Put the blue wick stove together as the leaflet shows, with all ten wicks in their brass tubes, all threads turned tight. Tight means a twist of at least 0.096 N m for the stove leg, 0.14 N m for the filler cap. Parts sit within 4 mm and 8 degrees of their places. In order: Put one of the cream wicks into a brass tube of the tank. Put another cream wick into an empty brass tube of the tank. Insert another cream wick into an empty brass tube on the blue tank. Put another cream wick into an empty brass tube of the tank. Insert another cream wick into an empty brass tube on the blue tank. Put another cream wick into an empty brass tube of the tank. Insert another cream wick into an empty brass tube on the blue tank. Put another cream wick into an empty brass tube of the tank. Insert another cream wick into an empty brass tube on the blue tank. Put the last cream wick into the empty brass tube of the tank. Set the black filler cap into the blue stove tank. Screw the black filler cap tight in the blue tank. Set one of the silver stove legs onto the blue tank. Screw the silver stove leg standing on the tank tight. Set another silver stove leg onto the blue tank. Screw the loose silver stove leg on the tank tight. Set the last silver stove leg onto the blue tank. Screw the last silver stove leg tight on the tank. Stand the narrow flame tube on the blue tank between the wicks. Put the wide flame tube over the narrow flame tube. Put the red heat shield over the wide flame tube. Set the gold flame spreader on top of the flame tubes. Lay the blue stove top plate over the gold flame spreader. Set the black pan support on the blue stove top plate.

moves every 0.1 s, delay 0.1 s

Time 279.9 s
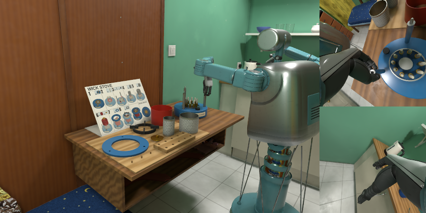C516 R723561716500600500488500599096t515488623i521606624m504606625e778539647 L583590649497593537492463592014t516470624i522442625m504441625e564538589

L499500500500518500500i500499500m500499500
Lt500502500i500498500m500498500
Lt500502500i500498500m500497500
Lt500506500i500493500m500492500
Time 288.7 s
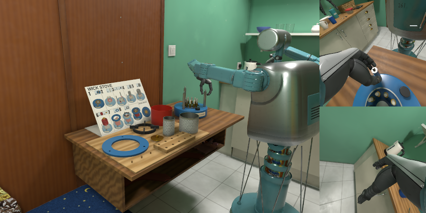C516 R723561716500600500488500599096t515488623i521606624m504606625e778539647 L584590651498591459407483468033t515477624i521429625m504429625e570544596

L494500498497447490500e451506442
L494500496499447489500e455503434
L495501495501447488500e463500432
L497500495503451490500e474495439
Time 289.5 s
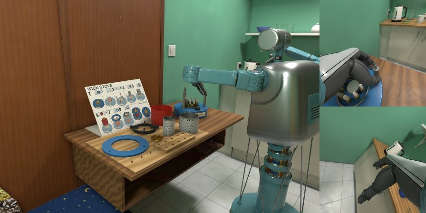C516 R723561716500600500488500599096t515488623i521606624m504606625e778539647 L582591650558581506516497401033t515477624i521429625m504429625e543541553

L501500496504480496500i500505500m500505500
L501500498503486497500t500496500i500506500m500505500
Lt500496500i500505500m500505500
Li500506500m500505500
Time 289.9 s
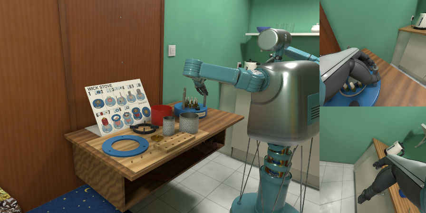C516 R723561716500600500488500599096t515488623i521606624m504606625e778539647 L583590650558577528544500410022t516472624i521435626m504436625e543535547

Lt499496500i500506500m500505500
Lt499496500i500506500m500505500
Lt500501500i500501499m500505500
L500500500t501488496i499509496m500503498
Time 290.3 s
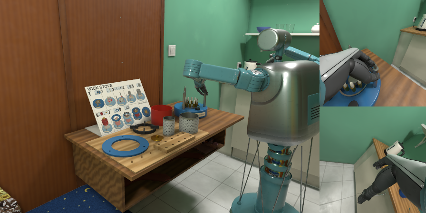C516 R723561716500600500488500599096t515488623i521606624m504606625e778539647 L582590650558576529545500411014t515469625i522441626m504441626e543535547

Lt503470487i498520491m500508495
Lt506456476i498529485m501514492
Lt506457475i498530484
Lt506458476m501515492
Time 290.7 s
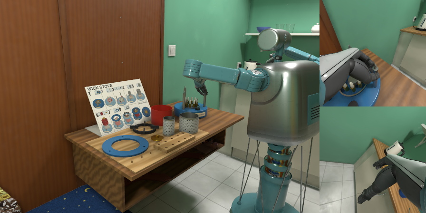C516 R723561716500600500488500599096t515488623i521606624m504606625e778539647 L583590650557576529545500411010t515467624i521442625m505442625e543535547

L499499500500503500500t504464482i498525488m500513494
L499499501500508500500t504466483i498524488m499512494
L499499502500512500500t504462480i497527486m499514493e500504504
L499500502500515500500t505458476i497530484m500515492
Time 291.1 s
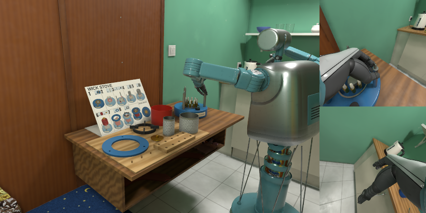C516 R723561716500600500488500599096t515488623i521606624m504606625e778539647 L583590650559577525539500408010t516467624i521442625m504442625e543534548

L498500502500518500500t506457476
L499500502500521500500t505457475
L499500502500522500500m502513494
L500499502500523499500
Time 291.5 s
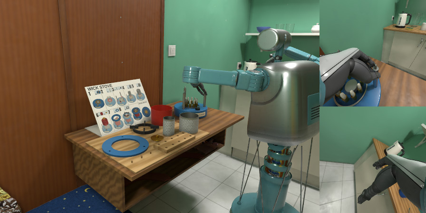C516 R723561716500600500488500599096t515488623i521606624m504606625e778539647 L582591650563577508513500401009t518468624i522443625m503444624e543543551

L500499502499523499500
L500499502500523499500
L501498502500523500500t500455474i498528485
L500498502500523500500
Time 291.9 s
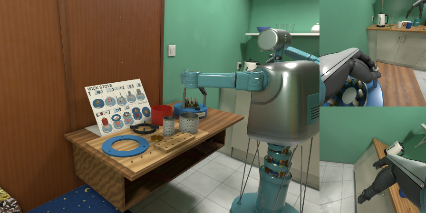C516 R723561716500600500488500599096t515488623i521606624m504606625e778539647 L583591651563577488481501402009t520468624i521445625m504444624e545551560

L499498502499522500500
L498498501499517500500
L497498501499512500500t498457475i499526486
hold
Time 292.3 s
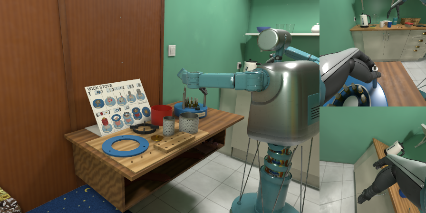C516 R723561716500600500488500599096t515488623i521606624m504606625e778539647 L583591651557577472455501411008t520467624i520445624m504444623e551553573

L497498501499502500500
hold
Lt497456474m500511495
Lt498470487i499517492m500507497
Lt499492498i500504499m500502500
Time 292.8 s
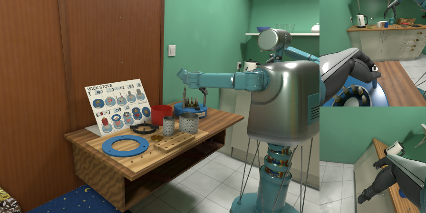C516 R723561716500600500488500599096t515488623i521606624m504606625e778539647 L584591651557577470452501412008t520467624i520446624m504444623e552554575

L496498501t501501500i502500500m501499500
Lt501501500i503499500m501498500
Lt500501499i501499499m501498499
Lt499501499i500499499m500498499
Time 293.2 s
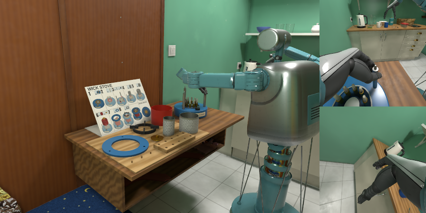C516 R723561716500600500488500599096t515488623i521606624m504606625e778539647 L583590651557576469451501413013t521470625i520442625m504442624e552554575

Lt498505500i500494500m500493501
Lt496509500i500487500m500488502
Lt496507500i501487500
Lt497503500i501493500
